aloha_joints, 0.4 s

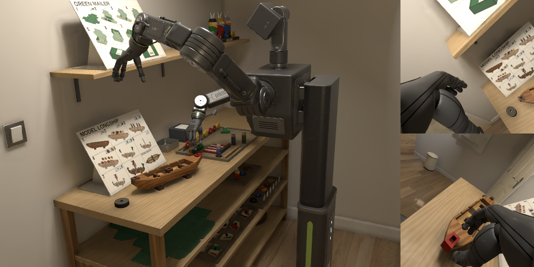R joints 72 48 -92 87 120 -57 -61, 487 -150 966, -15 7 -99, 6 100 6, 38, tips 13 14 105, 20 65 106, 5 65 105, -9 34 56, -18 33 50. L joints -6 126 30 105 111 -66 33, 475 314 1354, 0 0 -100, -100 0 0, 81, tips 13 10 103, 18 -89 104, 3 -90 105, -11 -90 102, -24 -88 86. Torso joints 824. Base. Camera -376 1375 1574, 46 -83 -30, -88 -47 -4
[-0.111, 2.195, 0.524, 1.839, 1.940, -1.158, 0.575, 1.00, 0.013, 0.010, 0.103, 0.018, -0.089, 0.104, 0.003, -0.090, 0.105, -0.011, -0.090, 0.102, -0.024, -0.088, 0.086, 1.264, 0.836, -1.597, 1.510, 2.098, -1.000, -1.072, 0.47, 0.013, 0.014, 0.105, 0.020, 0.065, 0.106, 0.005, 0.065, 0.105, -0.009, 0.034, 0.056, -0.018, 0.033, 0.050, 0.824, 0.000, 0.000, 0.000]

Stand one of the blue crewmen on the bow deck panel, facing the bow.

[-0.112, 2.195, 0.524, 1.839, 1.939, -1.157, 0.575, 1.00, 0.013, 0.010, 0.103, 0.018, -0.089, 0.104, 0.003, -0.090, 0.105, -0.011, -0.090, 0.102, -0.024, -0.088, 0.086, 1.221, 1.074, -1.564, 1.548, 2.105, -1.140, -1.446, 0.47, 0.013, 0.013, 0.105, 0.020, 0.064, 0.106, 0.005, 0.065, 0.105, -0.009, 0.033, 0.055, -0.018, 0.032, 0.050, 0.824, 0.000, 0.000, 0.000]
